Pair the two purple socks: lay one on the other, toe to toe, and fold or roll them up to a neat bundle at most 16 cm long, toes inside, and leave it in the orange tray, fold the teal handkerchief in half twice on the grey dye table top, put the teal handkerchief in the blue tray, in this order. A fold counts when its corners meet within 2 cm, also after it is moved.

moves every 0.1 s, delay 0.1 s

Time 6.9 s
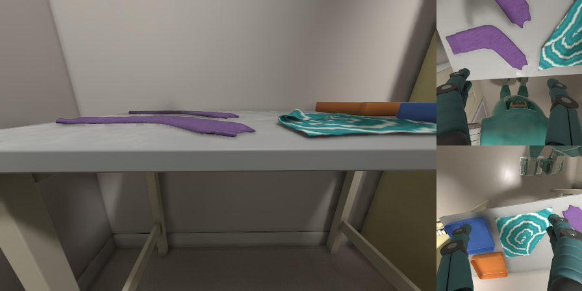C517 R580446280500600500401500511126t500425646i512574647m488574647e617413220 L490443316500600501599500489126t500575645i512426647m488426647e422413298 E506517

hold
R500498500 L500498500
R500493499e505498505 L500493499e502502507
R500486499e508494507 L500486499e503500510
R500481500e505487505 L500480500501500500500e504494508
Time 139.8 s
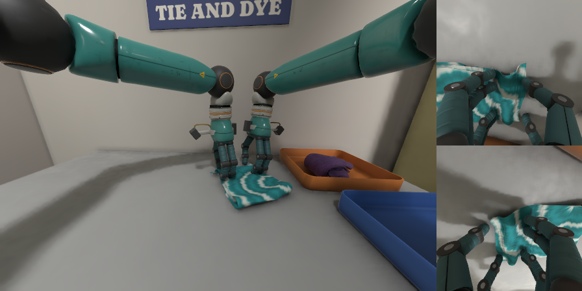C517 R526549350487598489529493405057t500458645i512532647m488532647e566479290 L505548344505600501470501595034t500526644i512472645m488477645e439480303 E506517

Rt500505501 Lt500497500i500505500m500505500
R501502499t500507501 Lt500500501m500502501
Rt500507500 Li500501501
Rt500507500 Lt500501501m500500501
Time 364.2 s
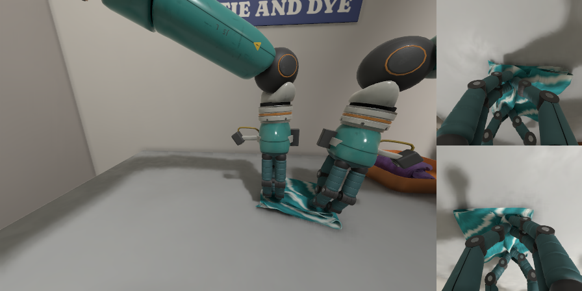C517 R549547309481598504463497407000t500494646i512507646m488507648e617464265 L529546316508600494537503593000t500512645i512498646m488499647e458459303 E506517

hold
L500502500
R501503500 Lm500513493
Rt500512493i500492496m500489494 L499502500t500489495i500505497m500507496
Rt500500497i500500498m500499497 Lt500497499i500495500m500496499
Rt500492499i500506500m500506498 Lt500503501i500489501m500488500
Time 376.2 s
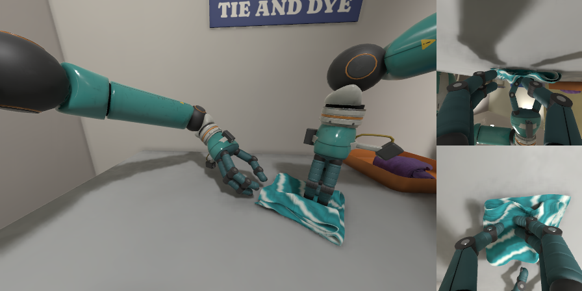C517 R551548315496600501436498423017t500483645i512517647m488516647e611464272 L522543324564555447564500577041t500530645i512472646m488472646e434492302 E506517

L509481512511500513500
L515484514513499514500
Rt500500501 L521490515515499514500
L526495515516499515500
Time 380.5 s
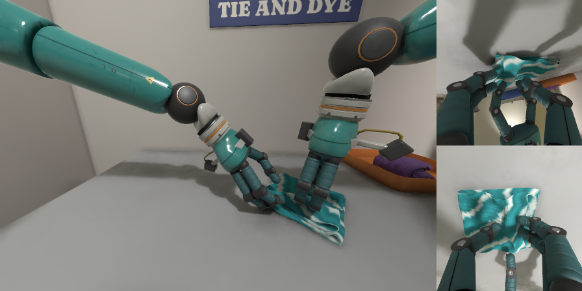C517 R543544308493600505436500423029t500477645i512522647m488522647e610461273 L528541313573568491536474590041t500530645i512472646m488472646e417474303 E506517

R500504500 L500504500
R500502500
R500501500
hold
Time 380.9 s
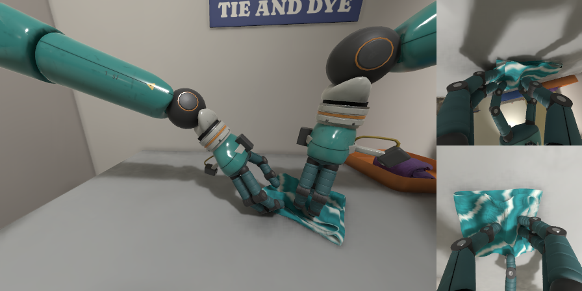C517 R543546308493600506436500423028t500477645i512522647m488522647e610462273 L528543313572568490536474590041t500530645i512472646m488472646e417475303 E506517

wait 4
R499500499
hold
hold
hold
Rt500503499i500498499m500498499 L500501500
Rt500509497i500493498m500493498 L500502500
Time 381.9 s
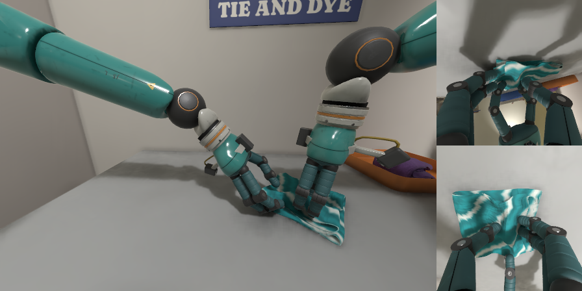C517 R542546308493600506436500423028t500477645i512522647m488522647e609462273 L528543313572568490536474589041t500530645i512472646m488472646e417475303 E506517

R499500498t500515495i500489497m500489497
R498500497t500514495i500489497m500489497
R497500497i500491498m500492498
R497500497t500502500i500496500m500497500
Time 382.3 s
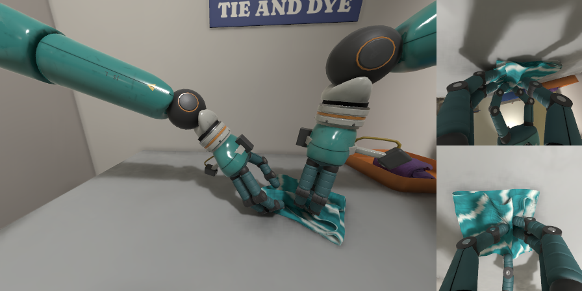C517 R542546307493600506436500423002t500492640i512510644m488511643e609462274 L528544313572568490536474589040t500530645i512472646m488472646e418475303 E506517

R496500497t500498502i500500501m500500501
R496500497t500496503i500502502m500502502
R497499497 Li500499501
R498499498t500497502i500502501
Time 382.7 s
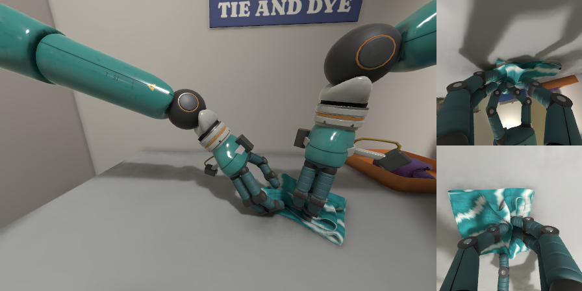C517 R540546306494600506436500423005t500489643i512511645m488511645e609463274 L528544313572568490536474590040t500530645i512472646m488472646e418475303 E506517

R499500499m500501501
hold
Rt500498501i500501501 Li500498500
hold
Rm500501500
R500503500t500494501i500506500m500506500 Li500498501
R500500500t500494501 L500500500
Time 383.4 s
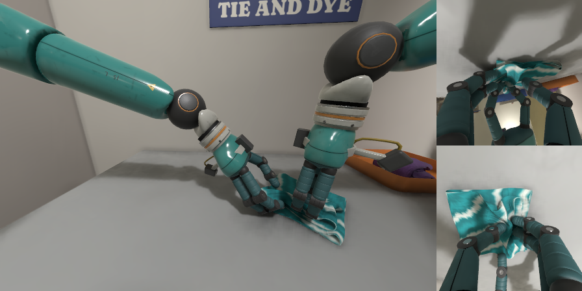C517 R540546306493600506436500423010t500486645i512513646m488513646e609463274 L528544313572568490536474590040t500530645i512472646m488472646e418475303 E506517

Li500498501
hold
Li500498500
hold
hold
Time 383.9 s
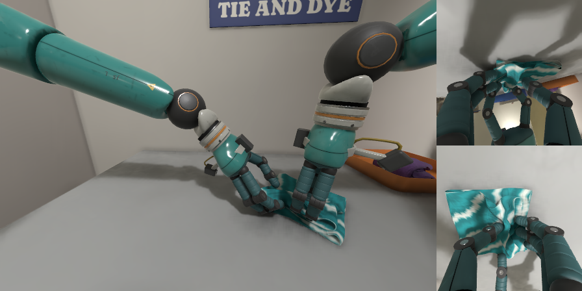C517 R540546306493600506436500423021t500480646i512519646m488519646e609463274 L528543313572568490536474589041t500530645i512472647m488472646e417475303 E506517

R501500502
R503501504
R503503504
R503505503
R501505502
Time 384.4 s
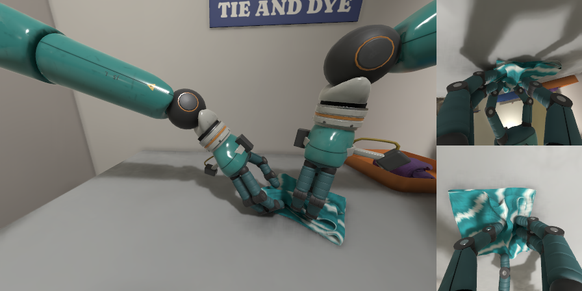C517 R541546307493600506436500423022t500480646i512519646m488519646e609463274 L528543313572568490536474589041t500530645i512471647m488472646e417475303 E506517

R500504501
R500503500
Ri500501501
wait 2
R500503500t500496499i500504501m500503500
R499503499t500494499i500507501m500504500
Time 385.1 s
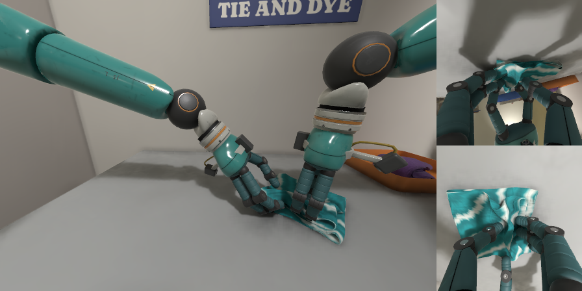C517 R541548307493600505436500423022t500480646i512518646m488519646e609464274 L528544313572568490536474589041t500530645i512471647m488472646e418475303 E506517

R498503497t500492500i500509502m500505501
R498503497t500493501i500511502m500505501
R498503497t500492501i500514502m500506501
R497502496t500492500i500516502m500507500
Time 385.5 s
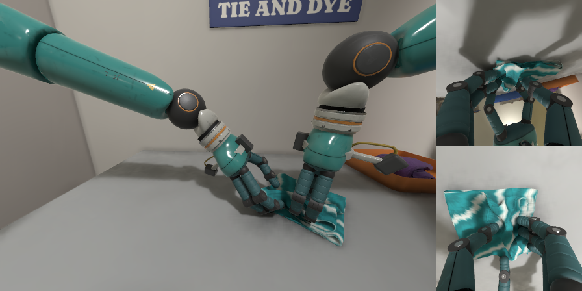C517 R540548307493600506436500423033t500473645i512521646m488523647e609464274 L528543313572568490536474589041t500530645i512471647m488472646e417475303 E506517

R498500496t500493500i500516502m500508500
R498497498i500514502
R499495499i500505501m500499500 Li500499500
R499495499t500507499i500492499m500493499
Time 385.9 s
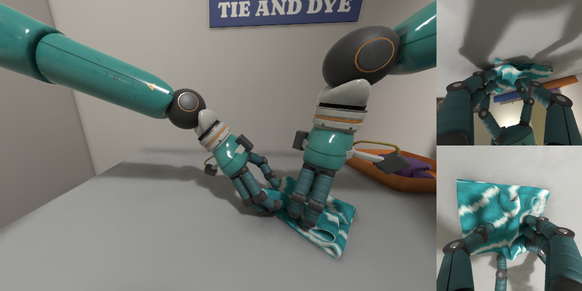C517 R539547306493600505436500423051t500465645i512536647m488531647e608463274 L528543313572568490536474590041t500530645i512471647m488472646e417475303 E506517

Rt500514498i500484497m500488498
Rt500502500i500497499m500501500
Rt500498501i500501500 Li500500501
Rm500506501
